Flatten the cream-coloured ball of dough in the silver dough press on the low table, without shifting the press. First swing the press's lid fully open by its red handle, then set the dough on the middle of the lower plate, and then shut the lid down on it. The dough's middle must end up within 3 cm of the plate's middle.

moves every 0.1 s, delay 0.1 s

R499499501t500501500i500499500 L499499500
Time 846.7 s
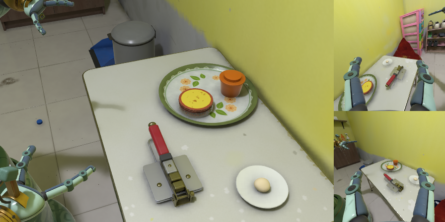C542 R461593326538507592592497462083t500451596i500549597e389609310 L434596437583507444445534424083t500550596i500451597e344624469

R500503509498499500500t500509500i500488500
R503509521495499499500t500512500
R506516535491498498500t500511500i500489500
R508522547487497498500t500508499i500490499
R509525554486497497500t500507500i500496500
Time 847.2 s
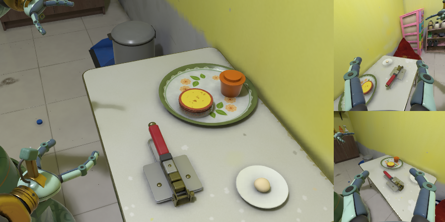C542 R464600341536519592593491466061t500464597i500535597e390611312 L434596437583507444445534424083t500550596i500451597e344624469

R510527556486497497500t500506500i500496500
R510527556484496497500t500502501i500492500
R510526556481495497500t500515499i500469493
R510525556478495496500t500500499i500498500
R509526556475494495500t500500499i500503500
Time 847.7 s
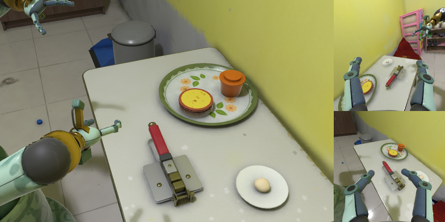C542 R470615369531543585595477478032t500474597i500518596e397612314 L434596437583507444445534424083t500550596i500451597e344624469

R509526554472493495500i500515502e545496517
R508525552471493495500i500508500e547502531
R508523549470493495500e544505542
R508521546470493495500
R507519544470493495500
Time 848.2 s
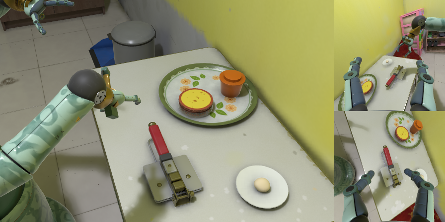C542 R476629397527579554593464507048t500470596i500529597e420612326 L434596437583507444445534424083t500550596i500451597e344624469

R506518542470493494500
R505518540470492494500
R505519540470492495500
R506519540470493495500
R506518539471493494500
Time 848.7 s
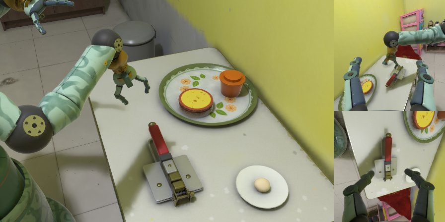C542 R480641419531595507586469540048t500470596i500529597e436610358 L434596437583507444445534424083t500550596i500451597e344624469

R504514532476494495500
R503510522482496497500
R501506512490498498500
R500502504497499499500 L499500499
hold
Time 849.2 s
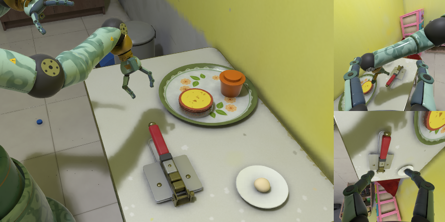C542 R482647433539589477580480556048t500470596i500529597e436601386 L433596437583507444445534423083t500550596i500451597e344624469

hold
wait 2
R499499498
R498499497
hold
hold
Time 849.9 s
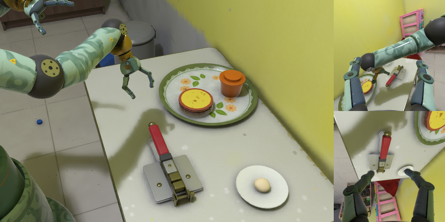C542 R482647432538589477580480556048t500470596i500529597e436602386 L433596437583507444445534424083t500550596i500451597e344624469

hold
R499501499 L499502499e501501504
R499508499e497513503 L500508499e501504510
R499517499e494524505 L500516499e500509513
R499523499499500500500e494528505 L499523500e498512512
R499525499e495528505 L499525499e498514511
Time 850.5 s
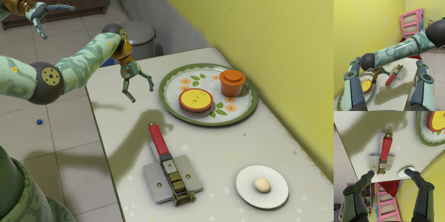C542 R482653432538590477580480556048t500470596i500529597e434611387 L434602437583507444445534424083t500550596i500451597e342628474

R500522499500500500500e497527503 L500523499e500515509
R500519499e498526502 L499520499e501516508
R499519499e498526502 L499519499e502514511
R499519499e497526502 L500520499e503512514
R500515499e497526502 L501518499500500501500e504515509
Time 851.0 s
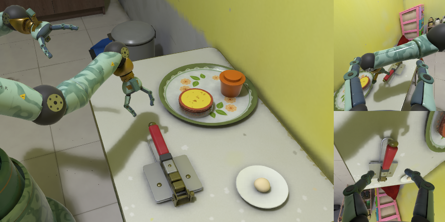C542 R482665432538589477580481557048t500470596i500529597e433626388 L434615437583507444445534423083t500550596i500451597e342635479

R500507499e498521502 L500511499e505516503
Re498510502
hold
hold
R499500498
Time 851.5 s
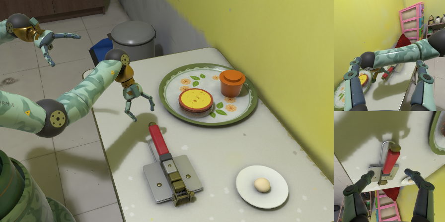C542 R482668432538589477580480557048t500470596i500529597e432632389 L434619438582508444445533424083t500550596i500451597e343640480

L500500499
R503505497503500501500t500504500i500495500
R511514494507499504500t500511499i500485498
R514521492508498506500t500505500i500493500
R514524492507498505500t500499500i500502500
